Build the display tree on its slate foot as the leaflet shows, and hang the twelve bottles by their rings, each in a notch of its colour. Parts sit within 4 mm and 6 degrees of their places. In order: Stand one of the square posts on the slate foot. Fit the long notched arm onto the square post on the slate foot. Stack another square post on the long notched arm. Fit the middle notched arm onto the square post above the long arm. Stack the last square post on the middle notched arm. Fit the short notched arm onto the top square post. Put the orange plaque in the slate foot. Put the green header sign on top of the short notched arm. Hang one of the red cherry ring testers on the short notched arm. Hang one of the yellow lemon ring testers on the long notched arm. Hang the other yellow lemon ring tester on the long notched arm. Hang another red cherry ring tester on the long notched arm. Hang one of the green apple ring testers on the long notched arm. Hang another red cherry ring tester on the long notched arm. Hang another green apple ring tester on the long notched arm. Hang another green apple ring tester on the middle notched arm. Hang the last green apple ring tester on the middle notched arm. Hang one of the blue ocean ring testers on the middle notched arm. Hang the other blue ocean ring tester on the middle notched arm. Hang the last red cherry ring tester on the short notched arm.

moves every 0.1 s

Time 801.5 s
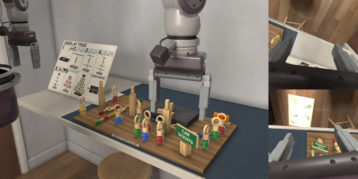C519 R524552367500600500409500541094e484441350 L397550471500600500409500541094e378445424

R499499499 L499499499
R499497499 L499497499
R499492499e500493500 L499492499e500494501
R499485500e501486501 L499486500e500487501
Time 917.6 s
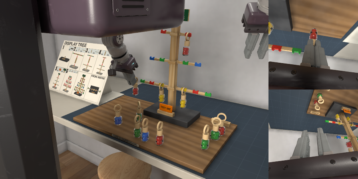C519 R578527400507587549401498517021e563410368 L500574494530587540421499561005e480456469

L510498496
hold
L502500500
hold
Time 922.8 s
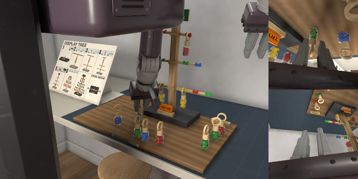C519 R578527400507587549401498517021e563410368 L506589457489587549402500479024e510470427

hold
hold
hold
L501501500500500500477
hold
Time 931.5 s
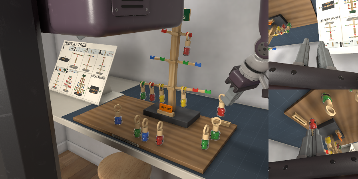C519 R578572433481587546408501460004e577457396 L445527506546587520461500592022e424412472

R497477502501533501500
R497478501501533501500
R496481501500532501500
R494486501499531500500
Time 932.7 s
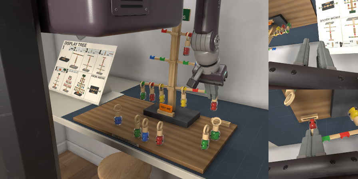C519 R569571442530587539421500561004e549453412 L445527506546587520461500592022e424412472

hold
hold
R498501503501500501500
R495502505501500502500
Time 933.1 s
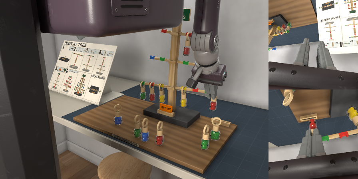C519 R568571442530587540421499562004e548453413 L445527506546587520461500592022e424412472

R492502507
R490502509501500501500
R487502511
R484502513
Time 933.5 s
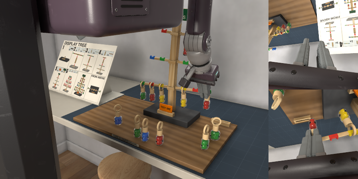C519 R562571447529587541421497562004e544453415 L445527506546587520461500592022e424412472

R482501515
R481501515
R485501512500500500500
R491502509
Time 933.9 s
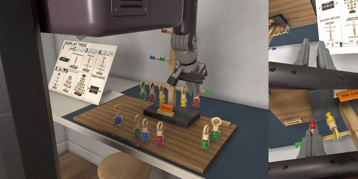C519 R555572452529587541421497562004e536454420 L444527506546587520461500592022e424412472

R497505504
R501508500
R502506499
R502503500
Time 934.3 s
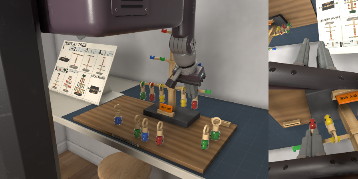C519 R554574453529587541421497562004e535456420 L445527506546587520461500592022e424412472

hold
hold
hold
R501500500500500500517
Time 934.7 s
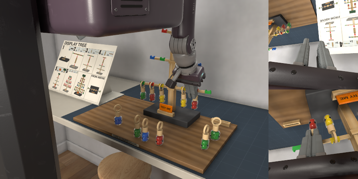C519 R554574453529587541421497562006e536456420 L445527506546587520461500592022e424412472

hold
hold
hold
R501500499
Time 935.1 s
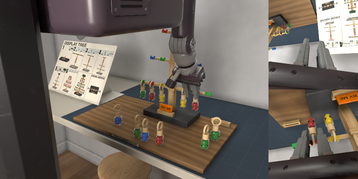C519 R554574453529587541421497562021e535456420 L445527506546587520461500592022e424412472

R498496495
R495491491
R493488489
R494489490
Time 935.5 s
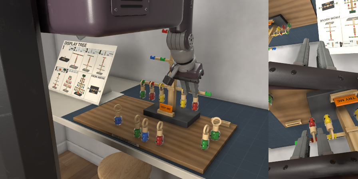C519 R551570449529587541421497562021e534452420 L445527506546587520461500592022e424412472

R497494494
hold
hold
hold
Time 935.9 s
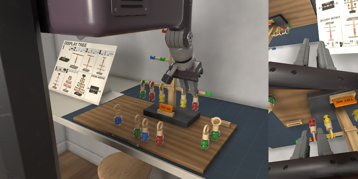C519 R550569448529587541421497562021e533451419 L445527506546587520461500592022e424412472

R501500500 B499500500
B491502500
B476506500
B462509500
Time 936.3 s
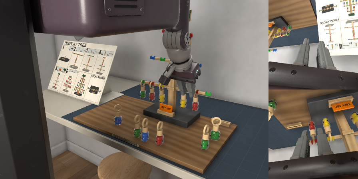C519 R546570445528587540421497562021e529451416 L441528504545587519461500592022e421412469

B455511500
B455511500
B462509500
B476506501
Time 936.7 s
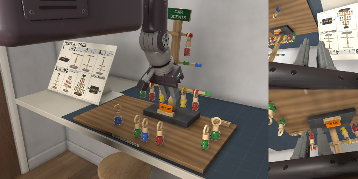C519 R530568431529586541421497562021e514450405 L425527490546586520461499592022e406412458

hold
hold
hold
hold
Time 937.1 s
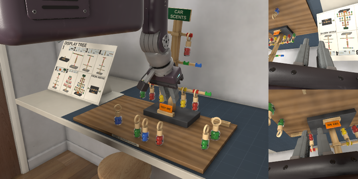C519 R532570433529587540421497562021e513451404 L426528492546587520461500592022e404412457

hold
hold
hold
hold
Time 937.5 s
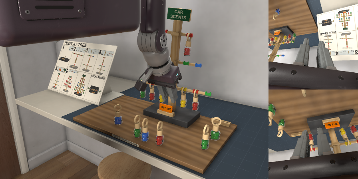C519 R530569432529587541421497562021e512450404 L424527490546586520461500592022e404412456

hold
R503501495 L505499503
R504502488500501500500 L508499507
R510504478500502499500 L517499514
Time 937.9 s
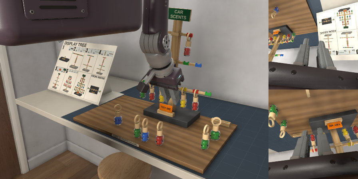C519 R532570430529587540422498563021e513451403 L428528494546587520461500592022e405413457

R517507470500503499500 L527498522
R524511462499504500500 L534498525
R527513457499504500500 L534498525
R525512459500504500500 L525499519501500500500
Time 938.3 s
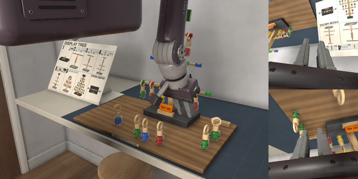C519 R542575414532587538425498566021e525455397 L441528504546587519461500592022e415415461

R520510465500503499500 L515498511
R513506475499502499500 L506498504
R507503484499502499500
R503501492
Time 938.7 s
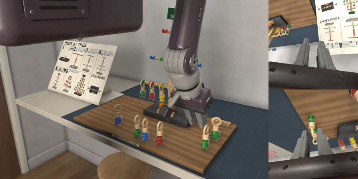C519 R547577405533587536427499569021e533459390 L444527506546587520461499592022e417416462

L499499500
hold
hold
hold
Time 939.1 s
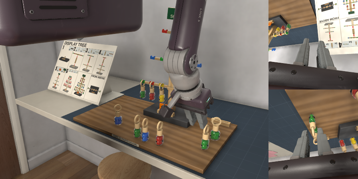C519 R548578405534587536427500569021e534459390 L443528507546587520461499592022e417416463

hold
L499498497
R499498498 L498498497
L498498497
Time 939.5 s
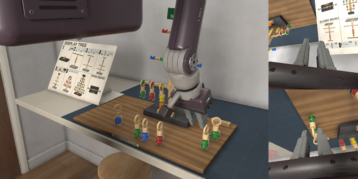C519 R547577404534587536427500569021e533459390 L443527506546587520461499592022e417416462

R499499498
hold
hold
R501500499
R503505501
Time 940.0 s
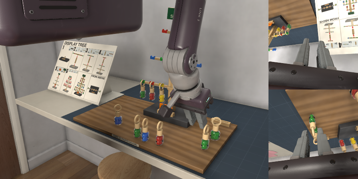C519 R547577404534587536427500569021e533459390 L443527506546587520461499592022e417416462

R506511503501499500500
R508517506
R510521508
R508520507
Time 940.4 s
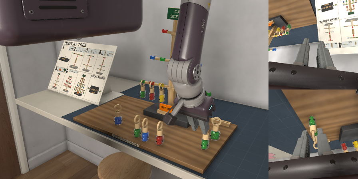C519 R551585407533587537427499568021e535466390 L443527506546587520461499592022e417416462

R506514505
R503506502
R500501499
hold
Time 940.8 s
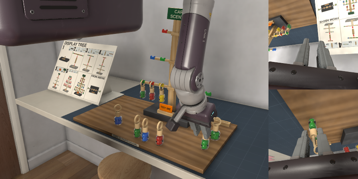C519 R552589409533587537427499568021e535470390 L443527506546587520461499592022e417416462

hold
R500499499500500500479
hold
hold
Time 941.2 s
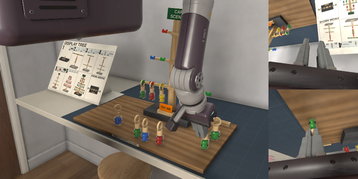C519 R552588409533587537427499568004e535470390 L443527506546587520461499592022e417416462

hold
R500498499
R500492499
R500483500500499500500
R501469501
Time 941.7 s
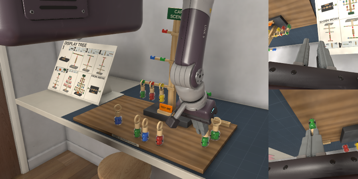C519 R552585409533587537426499568004e535466390 L443527506546587520461499592022e417416462

R501458502500499500500
R500456505500498501500
R500461510
R505474518500498500500
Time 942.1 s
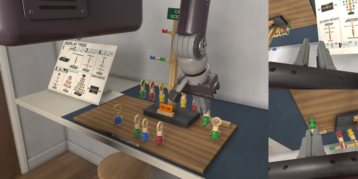C519 R552568411532587537425499566004e534449390 L443527506546587520461499592022e417416462

R512487527
R521501538500498500500
R527511545500497500500
R528516546501497500500
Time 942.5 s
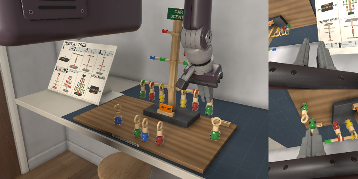C519 R560567427531587538423499564004e534449394 L443527506546587520461499592022e417416462

R526517542501497500500
R519512530
R512507517
R505502507
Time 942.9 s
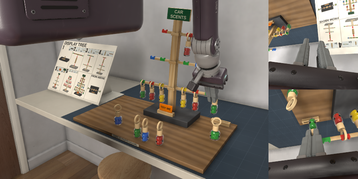C519 R569573441530587539421499562004e536459397 L443527506546587520461499592022e417415462

R501500501
hold
hold
R498498501
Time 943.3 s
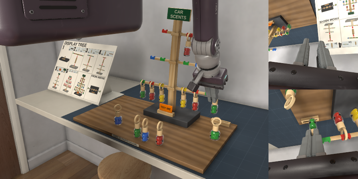C519 R569573441530587539421499562004e536459397 L443527506546587520461499592022e417416462

R494497502500499500500
R491497504
R489498506
R490499506
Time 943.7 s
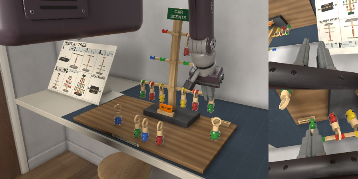C519 R566572444529587539421499561004e534458399 L443527506546587520461499592022e417416462

R491500505
R495504503
R498507500
R500505499
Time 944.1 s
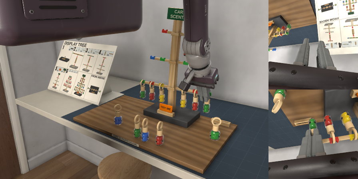C519 R563574446529587539421499561004e532460400 L443527506546587520461499592022e417416462

hold
hold
hold
R500499498500500500519
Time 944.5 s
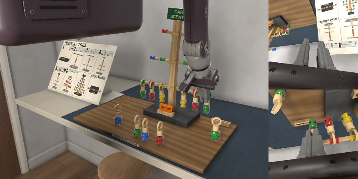C519 R563575446529587539421499561005e532461400 L443527506546587520461499592022e417416462

hold
hold
hold
R497498496
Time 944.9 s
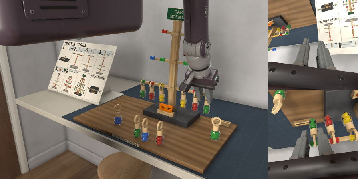C519 R563575445529587539421499561023e532461400 L443527506546587520461499592022e417416462

R493496492
R485493486
R475492479
R463495478
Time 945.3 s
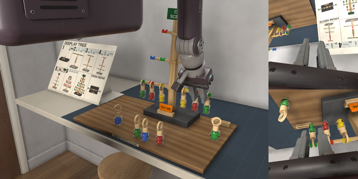C519 R555572439529587540421499561023e529456400 L443527506546587520461499592022e417416462

R451500482500501500500
R444504486
R440505487
R439505487
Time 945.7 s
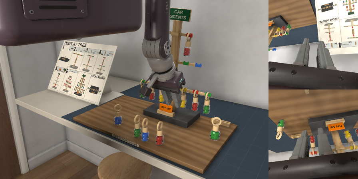C519 R530574434530587539421499562023e514455404 L443527506546587520461499592022e417416462

R439505487500501500500
R442505487
R447505488
R456504490
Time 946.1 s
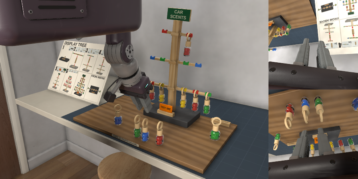C519 R506576429531587539422500563023e491457407 L443527506546587520461499592022e417416462

R470503493
R484502496
hold
R499499499
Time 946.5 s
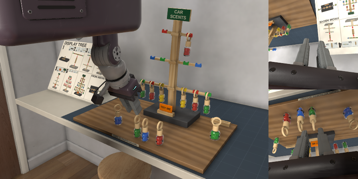C519 R500577428530587539422499563023e482458406 L443527506546587520461499592022e417416462

hold
hold
R499504498
R497511498
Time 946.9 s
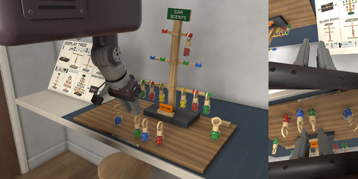C519 R500578428530587539422499563023e482459406 L443527506546587520461499592022e417416462

R497519498501501500500
R498523498
R499520498
R499514498
